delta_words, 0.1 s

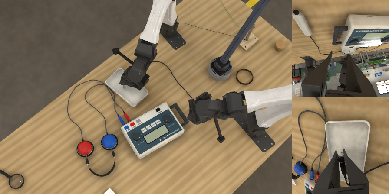R -103 1548 722, -33 92 -23, 49 37 79, 15. L 188 1469 530, -53 75 39, -80 -30 -52, 38. Camera 1590, 0 92 39, 100 0 0

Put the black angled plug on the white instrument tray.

R near 1 tipaway 0 close 10 L right 1 near 1 tipaway 0 close 1
